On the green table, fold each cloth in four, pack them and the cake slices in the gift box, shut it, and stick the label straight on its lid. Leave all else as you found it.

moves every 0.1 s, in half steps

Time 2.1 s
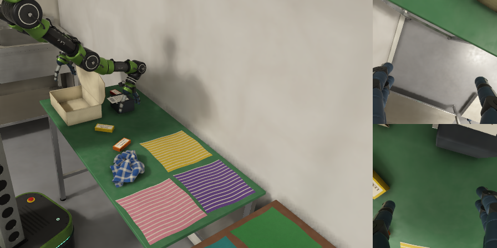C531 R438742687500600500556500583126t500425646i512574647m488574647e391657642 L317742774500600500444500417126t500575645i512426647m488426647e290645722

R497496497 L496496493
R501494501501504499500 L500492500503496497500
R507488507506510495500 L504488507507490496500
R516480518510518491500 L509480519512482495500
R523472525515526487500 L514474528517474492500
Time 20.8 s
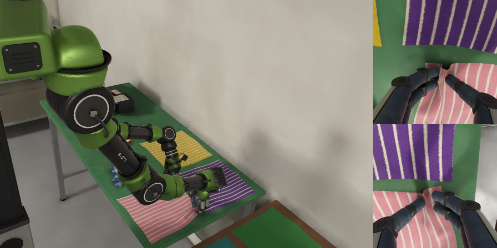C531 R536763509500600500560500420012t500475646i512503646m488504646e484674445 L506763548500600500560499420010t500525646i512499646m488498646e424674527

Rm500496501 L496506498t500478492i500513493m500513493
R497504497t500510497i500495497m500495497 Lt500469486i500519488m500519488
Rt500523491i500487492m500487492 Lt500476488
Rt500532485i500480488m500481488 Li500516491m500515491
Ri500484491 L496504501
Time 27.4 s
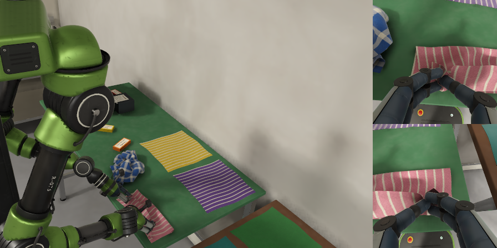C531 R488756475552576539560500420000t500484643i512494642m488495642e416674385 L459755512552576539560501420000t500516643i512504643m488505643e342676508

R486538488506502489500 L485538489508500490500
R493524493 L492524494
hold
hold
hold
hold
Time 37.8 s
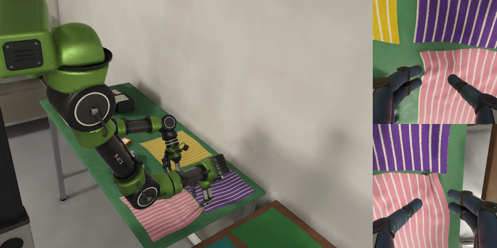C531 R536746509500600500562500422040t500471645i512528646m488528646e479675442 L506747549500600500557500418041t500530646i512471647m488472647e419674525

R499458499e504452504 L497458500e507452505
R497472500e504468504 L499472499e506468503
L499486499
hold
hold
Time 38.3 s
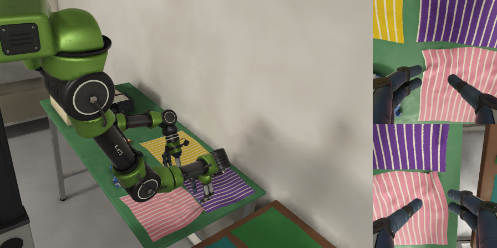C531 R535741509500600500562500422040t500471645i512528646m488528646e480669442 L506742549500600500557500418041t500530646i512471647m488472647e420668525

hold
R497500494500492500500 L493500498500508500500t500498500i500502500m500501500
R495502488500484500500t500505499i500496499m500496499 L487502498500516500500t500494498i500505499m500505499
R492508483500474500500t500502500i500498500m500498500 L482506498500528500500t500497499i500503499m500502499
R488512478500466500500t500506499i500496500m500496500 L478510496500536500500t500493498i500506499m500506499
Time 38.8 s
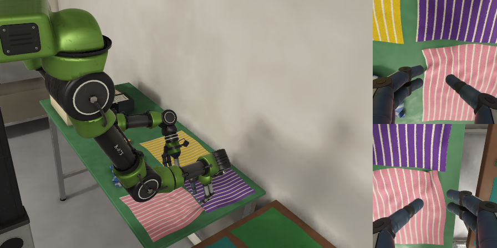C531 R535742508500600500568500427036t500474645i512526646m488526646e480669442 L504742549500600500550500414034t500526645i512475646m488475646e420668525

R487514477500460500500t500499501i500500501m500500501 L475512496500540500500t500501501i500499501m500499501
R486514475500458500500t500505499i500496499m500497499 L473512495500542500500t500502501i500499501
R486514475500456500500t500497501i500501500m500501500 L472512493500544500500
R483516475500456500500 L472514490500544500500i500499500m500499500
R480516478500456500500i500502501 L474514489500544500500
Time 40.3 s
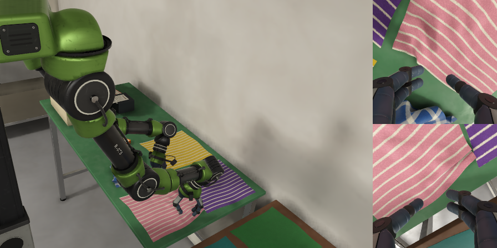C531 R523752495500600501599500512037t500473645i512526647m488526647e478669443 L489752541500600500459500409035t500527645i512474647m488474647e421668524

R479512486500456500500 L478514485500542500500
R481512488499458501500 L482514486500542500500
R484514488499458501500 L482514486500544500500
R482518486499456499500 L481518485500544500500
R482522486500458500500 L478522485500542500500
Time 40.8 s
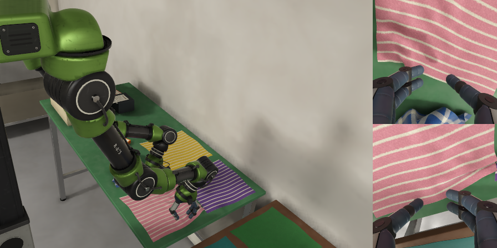C531 R520756492500600500590500543037t500473645i512526647m488526647e477669444 L485756539501600500432500426035t500527645i512474647m488474647e422668522

R484520488500464500500 L481520488501536501500
R489516494500472500500 L486516491501528501500
R494520497 L493518495500518500500
R497524500500492500500 L497524497500508500500
R499520499 L499520499
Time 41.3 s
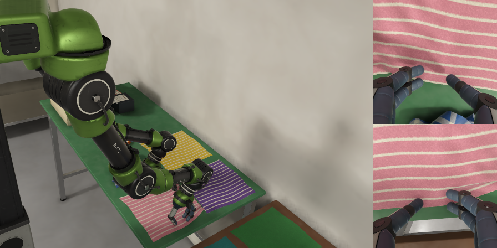C531 R518761491500600500581500559037t500473645i512526647m488526647e476669445 L483760537500600500419500441035t500527645i512474647m488474647e423667521

R499510499 L500510500
hold
hold
hold
hold
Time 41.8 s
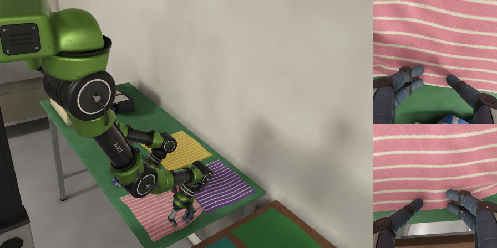C531 R518762491500600500580500559037t500473645i512526647m488526647e477669446 L483762537500600500419500441035t500527645i512474647m488474647e424667521

R499500501 L499500499
R500502500 L499502499
R500504500 L499504499
R499504499 L497506500
R496504498 L497506500
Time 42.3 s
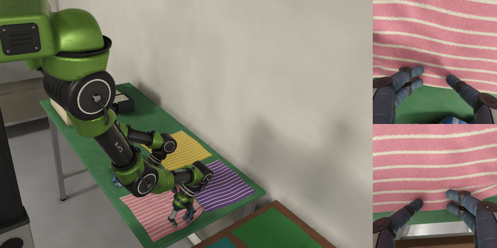C531 R518763491500600500580500559036t500473645i512526647m488526647e477668446 L483763537500600500419500441035t500527645i512474647m488474647e425666522

R496504498 L497506500
Li500499500
L497504500
hold
hold
Lm500499500
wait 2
Rt500505500i500495500m500495500 Lt500496500i500504500m500504500
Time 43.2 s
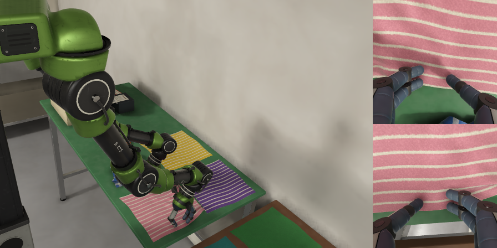C531 R518763491500600500580500559036t500473645i512526647m488526647e477668447 L483763537500600500419500441036t500527645i512474646m488474646e426666522

hold
Ri500495500m500495500 Lt500496500i500504500
Rt500504500i500495500m500495500 Lt500496500i500504500m500504500
Rt500504500i500495500m500495500 Lt500496500i500504500
Rt500504500i500495500 Li500504501m500504501
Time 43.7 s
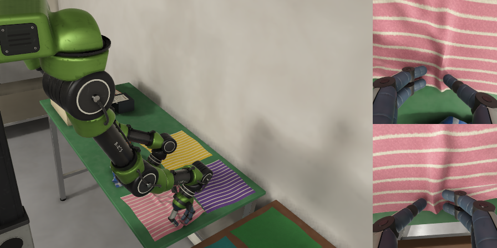C531 R518763491500600500580500559023t500479645i512519647m488519646e477668447 L483763537500600500419500441025t500521645i512480646m488479646e426666522

R497502497t500504500i500495500m500496500 Lt500497501i500504501m500504501
Rt500504500i500495500m500496500 Lt500497501i500504501
R497504497t500504500i500495500m500496500 Lt500496500i500505500m500505500
Rt500504500i500495500m500496500 L496504498t500495500i500506500m500505500
Ri500496500m500496500 L496502498t500495500i500506500m500505500
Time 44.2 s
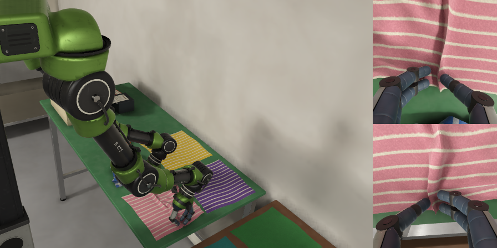C531 R518763491500600500580500559012t500484645i512513646m488514646e477668447 L483763537500600500419500441015t500517645i512485647m488485647e425666522

Rt500503501i500496501m500496501 Lt500496500i500505500m500505500
Rt500503501i500496501m500496501 Lt500496500i500505500m500505500
Rt500503500i500495500m500496500 L499504499t500496500i500505500m500505500
Rt500505500i500495500m500495500 Lt500496500i500505500m500505500
Rt500505500i500495500m500495500 Lt500495500i500505500m500505500
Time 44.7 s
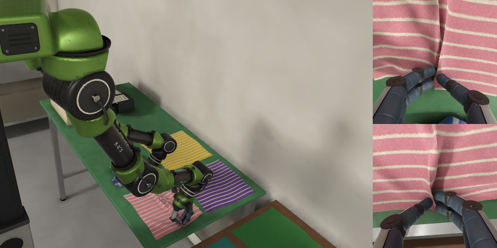C531 R518763491500600500580500559002t500488645i512506647m488508646e477668447 L483763537500600500419500441003t500511645i512492647m488491647e425666522

Rt500505500i500495500 Lt500501500i500506500m500505500
R497504497t500501500i500494500m500494500 L496504498t500501500i500506500m500506500
Rt500503499i500497499m500498499 L496504498i500506499m500507499
Rt500514494i500489495m500490495 Lt500493498i500505498m500505498
R494504497t500525486i500481489m500482490 Lt500481491i500513493m500512493
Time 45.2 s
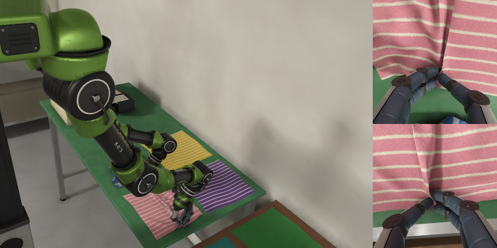C531 R518762491500600501580500559000t500490646i512504648m488505647e478668447 L483763537500600500419500441000t500513646i512497648m488496647e425666522

Rt500530481i500476486m500476487 Lt500472485i500520488m500519489
Rm500477487 L496502498t500471482i500523486m500521487
Lt500475485m500519489
R496504496m500479488 L497502500t500479487i500518489
hold
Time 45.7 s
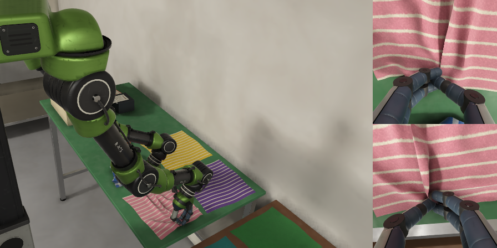C531 R518763491500600500580500559000t500493645i512503647m488503646e477668447 L483763537500600500419500441000t500502641i512502644m488501644e425666522

L499502499
L500504500
hold
Lt500481488
hold
hold
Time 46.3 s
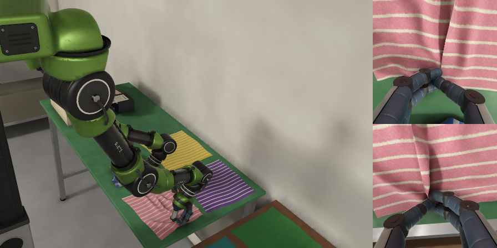C531 R518763491500600501580500559000t500493645i512503647m488503646e477668447 L483764537500600500419500441000t500502641i512503644m488502644e426666522

hold
R497506497 L496504498
hold
R497504497
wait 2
R497496497499500499500 L499496499
R496486496500500497500 L497488497501500499500
R496478496 L499478499
R497474497502498496500 L496472498502500496500
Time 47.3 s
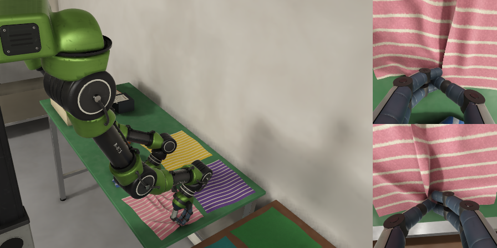C531 R518761491501600501580499559000t500493645i512503647m488503646e476669445 L483762537500600501419501441000t500502641i512503644m488502644e424667521

R496472498t500527483 L496472498502500496500
R496474498502500496500 L496474498
L496482498
L499490499501500499500t500486492i500511493m500512493
Lt500492496i500506497m500507497
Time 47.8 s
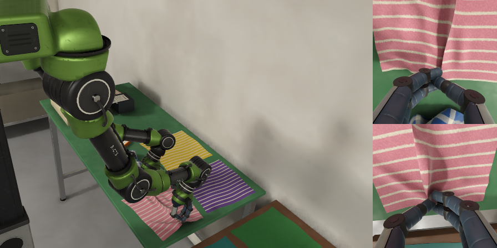C531 R518757491503600501580497560000t500493645i512503647m488503646e473671443 L483758537502600501420503441000t500502641i512503644m488502644e420669520

R499498499 Lt500498499i500501499m500502499
Lt500504501i500496501m500497501
Lt500506502i500496501m500496501
Li500496501
Li500496501m500497501
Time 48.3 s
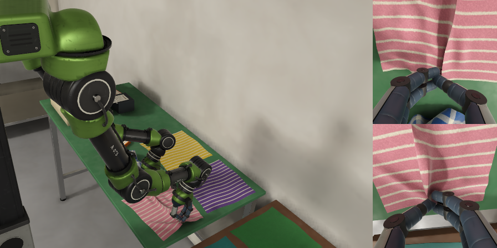C531 R518757491503600501580497559000t500493645i512503647m488503646e473671442 L483758537503600502420503441000t500505642i512499645m488498645e420669519

L497500497t500511502i500489502m500490502
L496500496t500522503i500476503m500480503
L496500496499498501500t500525502i500472501m500473501
L495498494
L495498494
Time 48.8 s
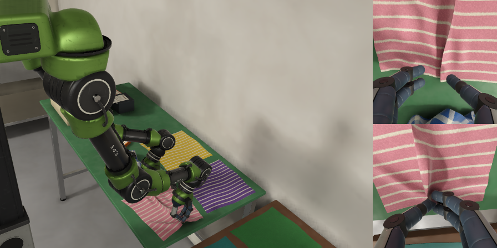C531 R518757491503600501580497559000t500493645i512503647m488503646e473671442 L483758536502600501420502440040t500530645i512473647m488474647e419669519

L496498493t500503500i500496500
L496498493500500503500i500499500
L496498493
L496498493
L495500494t500499500i500501499m500501499
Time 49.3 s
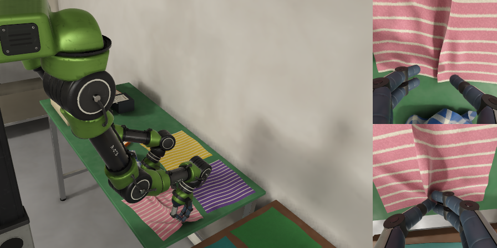C531 R518757491503600501580497559000t500493645i512503647m488503646e473671442 L482757535501600501420501440047t500533645i512468647m488468647e419669519

L495500494
L495500494499500501500m500501500
L496498493
L496500493
L496504496
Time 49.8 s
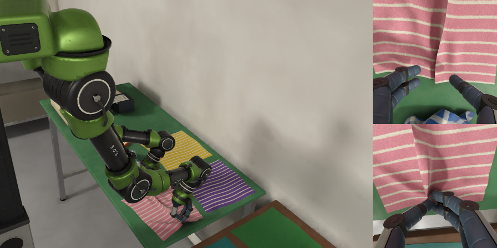C531 R518757491503600501580497559000t500493645i512503647m488503646e473671442 L481758534500600500420500440045t500532645i512469646m488470647e419670519

L497510497
L499514499
L499518499
L497518500
L497516500
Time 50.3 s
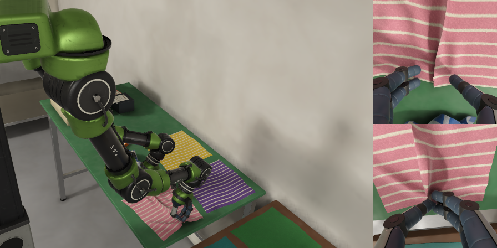C531 R518757491503600501580497559000t500493645i512503647m488503646e473671442 L481761533500600500420500440045t500532645i512469646m488470647e421669519

hold
hold
L499500499
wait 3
L499500499
L497504500
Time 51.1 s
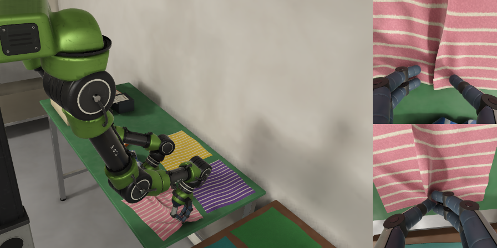C531 R518757491503600501580497559000t500493645i512503647m488503646e473671442 L481762534500600500420500440045t500532645i512469646m488470647e421669519

hold
L497506500
hold
hold
Lm500499500
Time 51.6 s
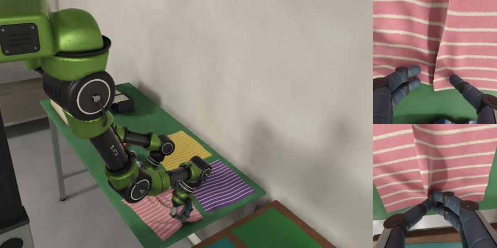C531 R518757491503600501580497559000t500493645i512503647m488503646e473671442 L481763534500600500420500440045t500532645i512469646m488470646e422668520

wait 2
L497504500t500495500i500504500m500504500
hold
Li500504500m500504500
Lt500496500i500504500m500504500
Lt500496500i500504500m500504500
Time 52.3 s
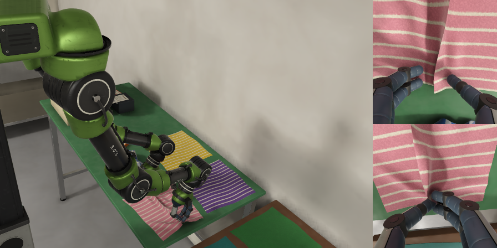C531 R518757491503600501580497559000t500493645i512503647m488503646e473671443 L482763534500600500420500440037t500528645i512474646m488474646e422668520

Lt500496500i500504500m500504500
Lt500496500i500504500m500504500
Lt500496501i500504501m500504501
Lt500496501i500504501m500504501
Lt500496500i500504500m500504500
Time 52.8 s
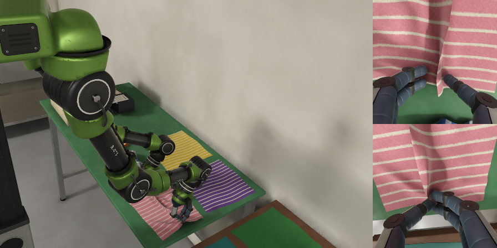C531 R518757491503600501580497559000t500493645i512503647m488503646e473671442 L482763534500600500420500440026t500522645i512479647m488479647e422668520

L496504498t500495500i500505500m500505500
Lt500495500i500505500m500505500
Lt500496500i500505500m500505500
Lt500496500i500505500m500505500
Lt500496500i500505500m500505500
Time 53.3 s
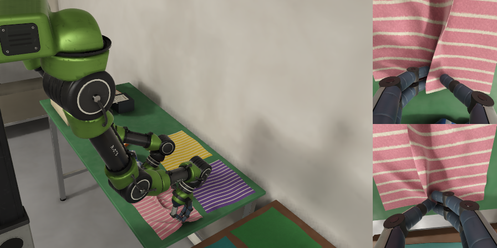C531 R518757491503600501580497559000t500493645i512503647m488503646e473671442 L482763534500600500420500440013t500516645i512486646m488486646e422668520

Lt500496500i500505500m500505500
L496504498t500496500i500505500m500505500
Lt500496500i500505500m500505500
Lt500496500i500505500m500505500
Lt500496500i500505500m500505500
